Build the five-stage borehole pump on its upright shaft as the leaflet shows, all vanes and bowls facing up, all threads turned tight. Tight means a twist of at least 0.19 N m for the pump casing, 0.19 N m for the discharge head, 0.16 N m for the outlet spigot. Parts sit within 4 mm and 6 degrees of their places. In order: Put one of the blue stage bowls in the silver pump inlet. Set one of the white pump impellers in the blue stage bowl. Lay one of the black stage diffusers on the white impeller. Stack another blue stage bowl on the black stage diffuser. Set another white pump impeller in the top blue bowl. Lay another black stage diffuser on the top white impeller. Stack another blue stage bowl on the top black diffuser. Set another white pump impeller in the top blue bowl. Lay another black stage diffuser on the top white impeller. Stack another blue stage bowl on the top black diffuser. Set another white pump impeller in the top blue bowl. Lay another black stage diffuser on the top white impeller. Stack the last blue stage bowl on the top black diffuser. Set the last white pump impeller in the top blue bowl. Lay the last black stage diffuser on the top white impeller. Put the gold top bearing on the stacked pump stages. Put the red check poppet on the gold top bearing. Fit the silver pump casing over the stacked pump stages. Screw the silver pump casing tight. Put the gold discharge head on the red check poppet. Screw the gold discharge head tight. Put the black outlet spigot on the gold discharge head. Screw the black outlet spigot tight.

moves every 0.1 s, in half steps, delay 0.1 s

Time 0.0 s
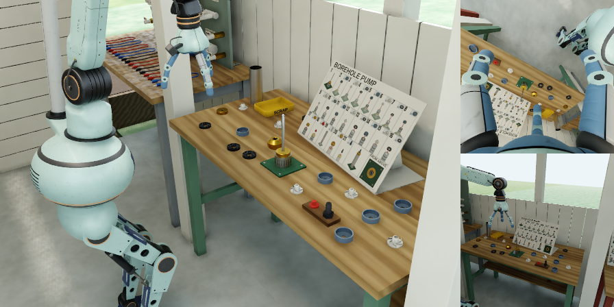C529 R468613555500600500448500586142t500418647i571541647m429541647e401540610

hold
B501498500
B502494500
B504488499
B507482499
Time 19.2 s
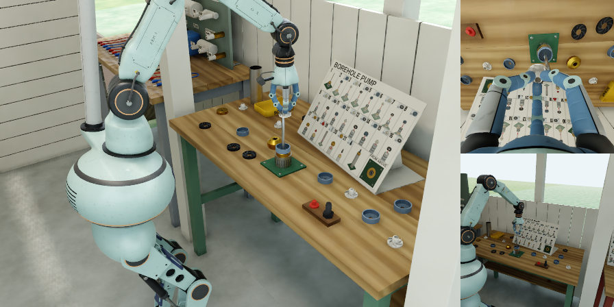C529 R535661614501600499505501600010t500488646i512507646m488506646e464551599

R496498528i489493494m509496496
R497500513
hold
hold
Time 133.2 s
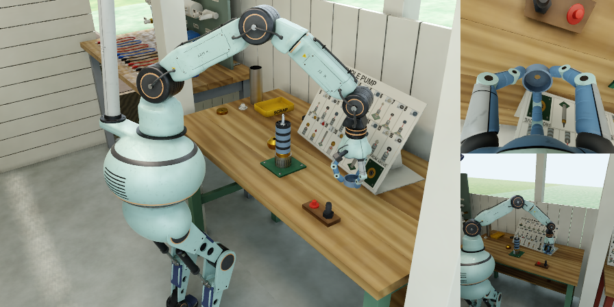C529 R579696558501600500475500597046t500470646i527515646m472516646e516584587

R454446586
R454446586
R454448584
R454448584
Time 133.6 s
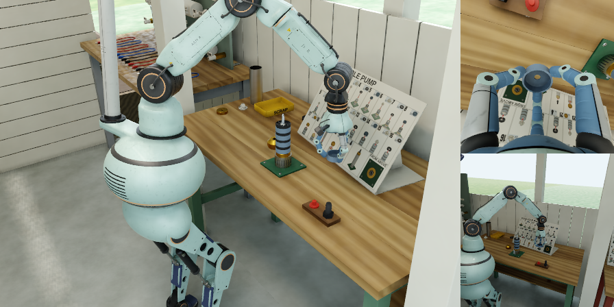C529 R569684576501600500475500597046t500470646i527515646m472516646e506568599

R454446586
R454448586
R454450586
R453452588
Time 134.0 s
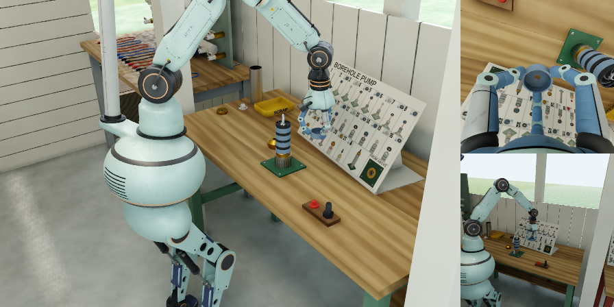C529 R559673595501600500475500597046t500470646i527515646m472516646e494556610

R452454590
R451462591
R452470590
R458480579
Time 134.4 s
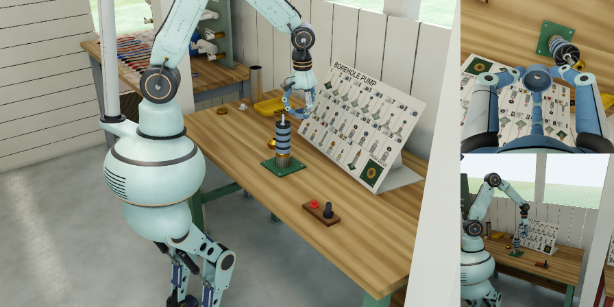C529 R548664614501600500475500597046t500470646i527515646m472516646e481548619

R467490564
R479496542
R489498527
R494500513
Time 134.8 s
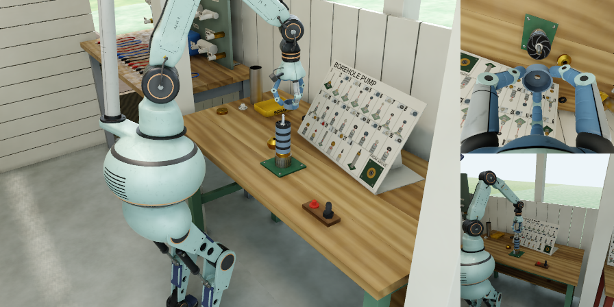C529 R542662627500600500475500597046t500470646i527515646m472516646e473545623

hold
Rm513494496
hold
R500500497
R495502493
